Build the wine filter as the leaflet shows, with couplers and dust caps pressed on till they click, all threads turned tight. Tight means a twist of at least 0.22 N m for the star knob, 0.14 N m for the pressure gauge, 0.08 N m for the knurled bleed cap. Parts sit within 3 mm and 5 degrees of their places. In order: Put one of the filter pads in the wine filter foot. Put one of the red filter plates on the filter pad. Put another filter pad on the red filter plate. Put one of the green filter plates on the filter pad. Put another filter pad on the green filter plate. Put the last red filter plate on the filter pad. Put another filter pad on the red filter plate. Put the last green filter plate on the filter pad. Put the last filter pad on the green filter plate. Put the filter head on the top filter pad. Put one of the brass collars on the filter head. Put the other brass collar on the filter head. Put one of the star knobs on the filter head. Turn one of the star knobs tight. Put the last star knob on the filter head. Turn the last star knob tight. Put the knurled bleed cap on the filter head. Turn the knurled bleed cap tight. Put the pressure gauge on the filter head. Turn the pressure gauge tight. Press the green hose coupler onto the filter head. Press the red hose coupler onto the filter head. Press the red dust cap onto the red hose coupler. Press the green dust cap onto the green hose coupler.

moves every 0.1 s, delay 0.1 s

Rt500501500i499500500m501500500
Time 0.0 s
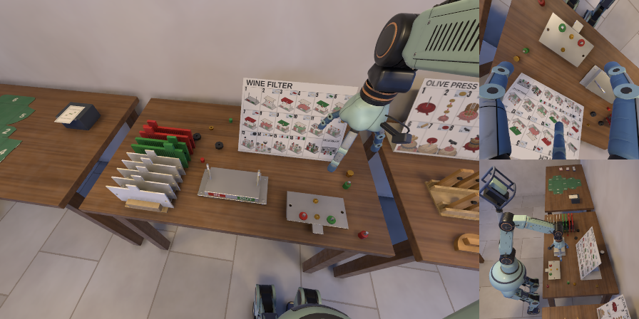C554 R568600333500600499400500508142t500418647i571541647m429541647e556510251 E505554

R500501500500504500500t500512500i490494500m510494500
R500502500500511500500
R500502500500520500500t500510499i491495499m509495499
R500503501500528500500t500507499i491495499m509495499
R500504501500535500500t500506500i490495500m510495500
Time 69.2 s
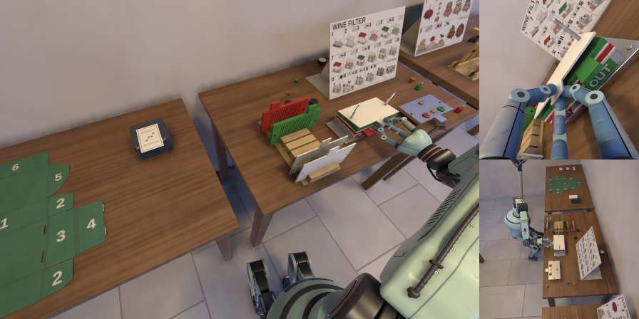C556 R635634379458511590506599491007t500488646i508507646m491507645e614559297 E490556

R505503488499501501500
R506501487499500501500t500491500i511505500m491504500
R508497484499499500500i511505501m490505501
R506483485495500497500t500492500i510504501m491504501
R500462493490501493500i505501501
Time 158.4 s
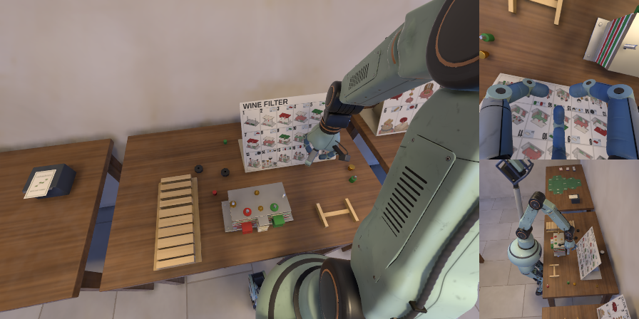C556 R564643346499600498401499512034t500475633i522513632m478512632e556516289 E490556

B503469500
B503471500
B502474500
B502476500
B502479500
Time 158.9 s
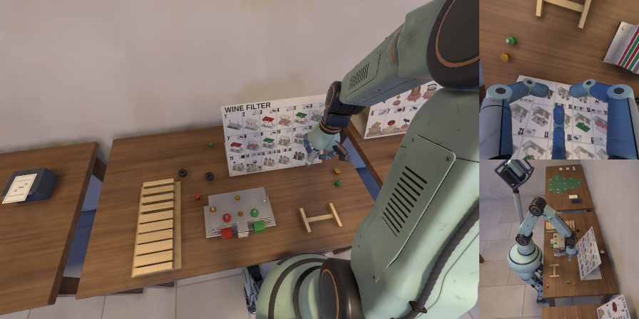C556 R564643346499600498401499512034t500475633i522513632m478512632e556516289 E490556

B502483500
B502486500
B501489500
B501492500
hold
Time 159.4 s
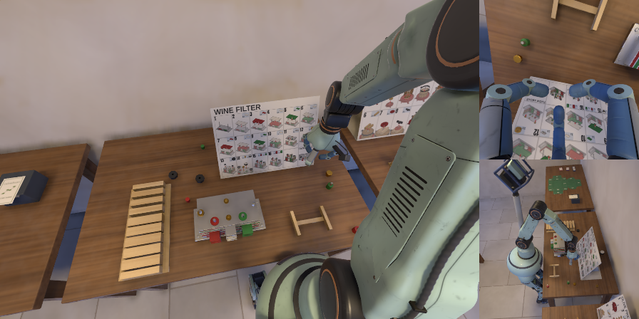C556 R564643346499600498401499512034t500475633i522513632m478512632e556516289 E490556

hold
hold
hold
hold
hold
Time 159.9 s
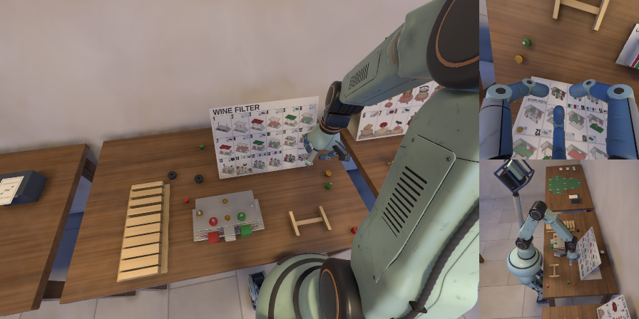C556 R564643346499600498401499512034t500475633i522513632m478512632e556516289 E490556

hold
hold
R510498510500503500500
R521497522500507500500
R527504529500508500500
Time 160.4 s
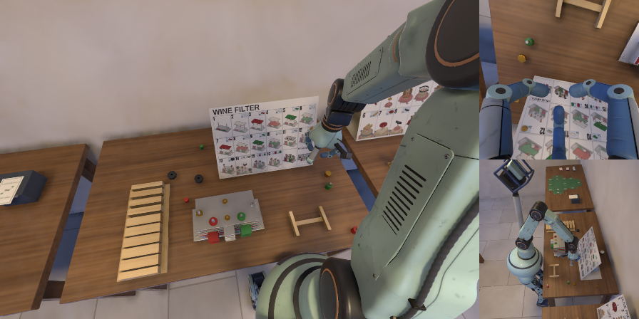C556 R567642349499600498401499515034t500475633i522513632m478512632e557516291 E490556

R530512532500508500500
R531517533501508500500
R530519533501508500500
R529521532500507500500
R530523532500507500500
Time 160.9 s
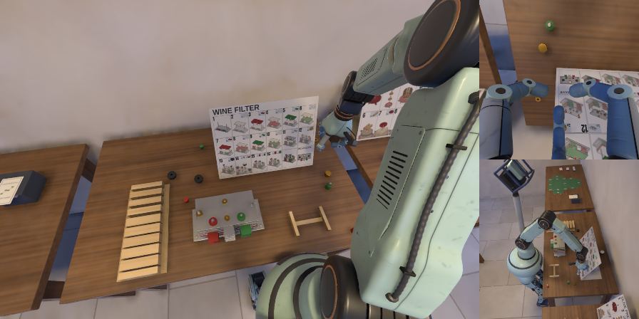C556 R583650367498600498405498530034t500475633i522513632m478512632e565527305 E490556

R528524532501507500500
R527525532501506500500
R524525532501506500500
R521527533501506500500
R516529534501505501500
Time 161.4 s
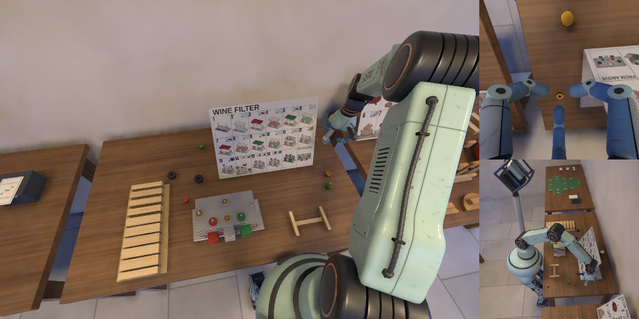C556 R598664385497600498409498542034t500475633i522513632m478512632e575546320 E490556

R510530535500505501500
R495525531500504501500
R481520524501503501500
R475514515501502501500
R478508506501502501500
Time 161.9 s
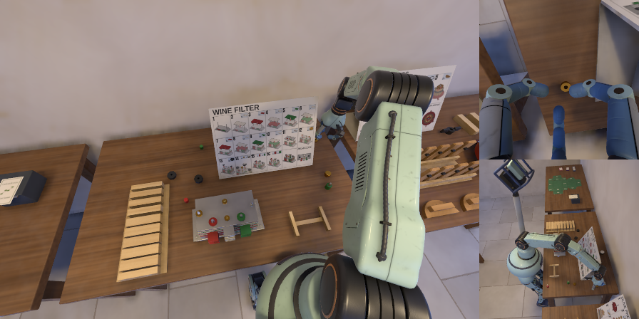C556 R596677401494600498413496548034t500475633i522513632m478512632e578568331 E490556

R487503501
hold
hold
hold
R502509503
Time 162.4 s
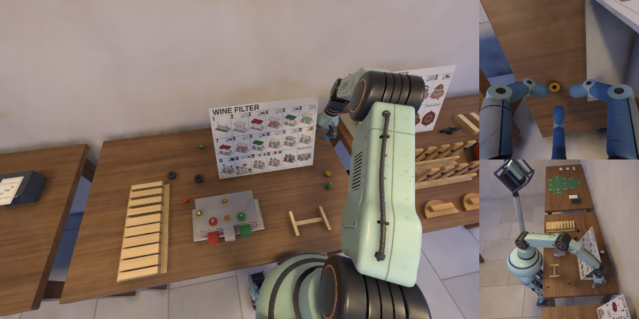C556 R592679402494600499413495550034t500475633i522513632m478512632e575568332 E490556

R504517506
R504519505
R503516504
R502516502
R501514500500500499500
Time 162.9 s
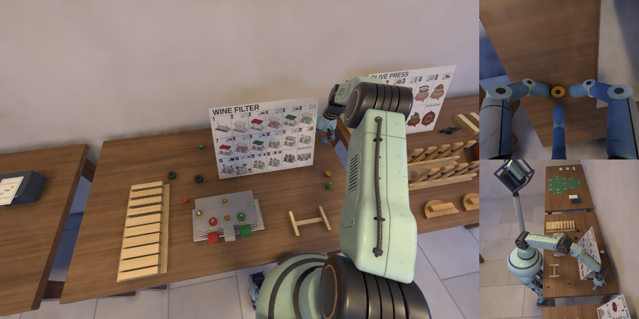C556 R593687404494600499413495550034t500475633i522513632m478512632e576576334 E490556

R500508500
hold
hold
hold
R500502500
R500503500
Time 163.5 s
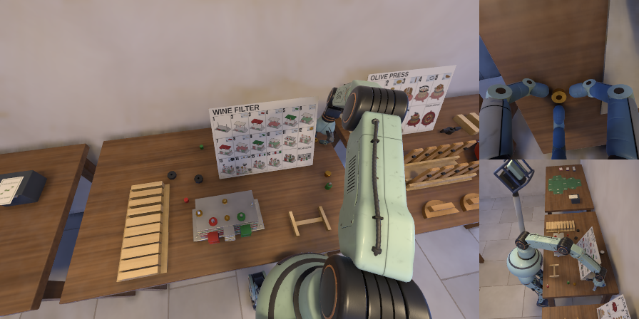C556 R593690404494600499413496550034t500475633i522513632m478512632e576579335 E490556

R500504500
R500500500
Rt500499501
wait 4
Rt500505500i496498500m505498500
Rm509495500
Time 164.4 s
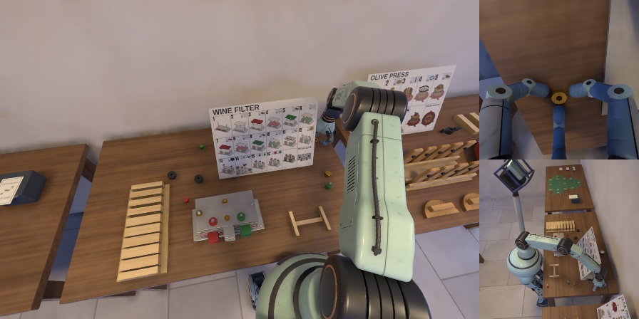C556 R593690404494600499413496550034t500475633i522513632m478512632e576579335 E490556

Ri496497500m504498500
Rt500503500i496497500m504498500
Rt500503500i496497500m502499500
Rt500503500
Rt500499500i499500500
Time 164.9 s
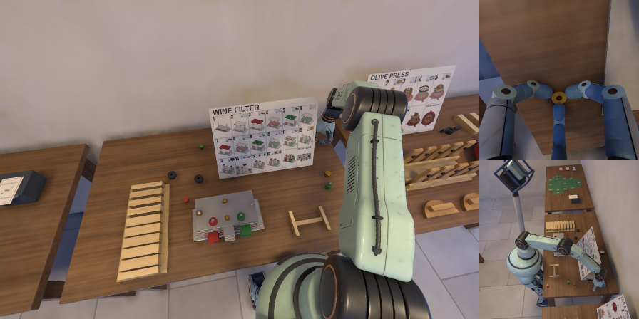C556 R593690404494600499413496550021t500481633i516509633m485509633e576579335 E490556

Rt500501499i497498498m504498498
Rt500504497i494497495m507496495
Rt500505497i492496495m508495495
Ri494497496m506496496
Rt500504499i496497499m504497498
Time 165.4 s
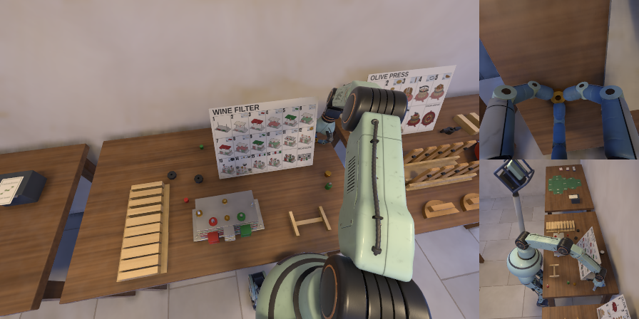C556 R593690404494600499413496550016t500482632i513508631m487508631e576579335 E490556

hold
hold
Ri496497498
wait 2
R505486494500501501500
R510471487500502502500
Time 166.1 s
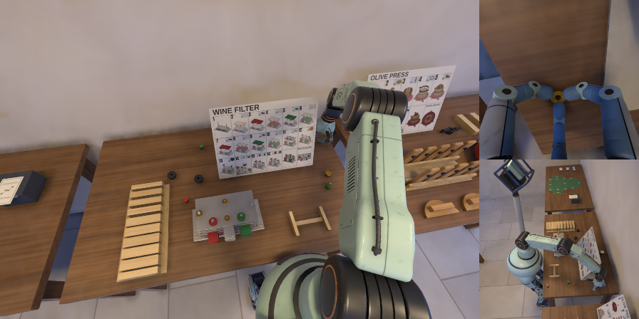C556 R593690404494600499413496550016t500482632i513508632m487508632e576579335 E490556

R512463478500502503500t500504497i495497497m505496496
R509463469499503504500i496497497
R502466463499503503500
R493470460498503502500t500505497i495496496m506496496
R484475459498503502500i494496496
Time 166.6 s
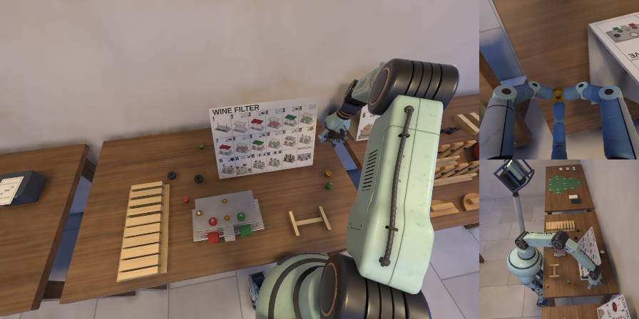C556 R597672390489599499416491554016t500482632i513507632m487508632e579557326 E490556

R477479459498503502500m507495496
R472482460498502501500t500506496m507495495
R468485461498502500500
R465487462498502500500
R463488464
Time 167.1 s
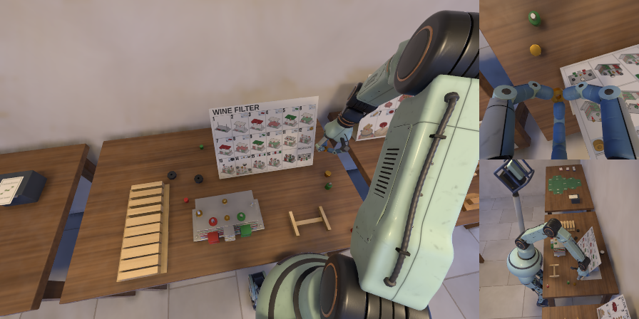C556 R585661368487599498419491558016t500482632i513507632m487508632e571536313 E490556

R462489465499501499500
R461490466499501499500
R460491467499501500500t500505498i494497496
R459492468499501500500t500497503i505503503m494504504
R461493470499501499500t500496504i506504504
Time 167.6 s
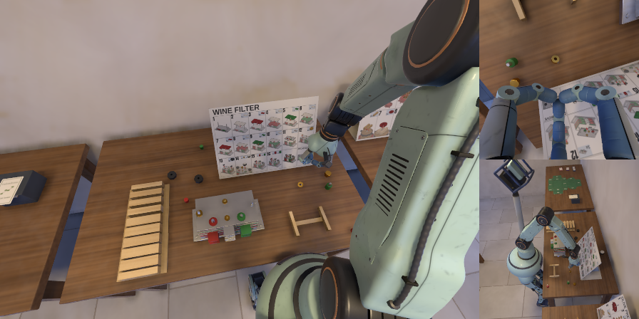C556 R563655348489599497421493560003t500488629i508504629m493503628e560522300 E490556

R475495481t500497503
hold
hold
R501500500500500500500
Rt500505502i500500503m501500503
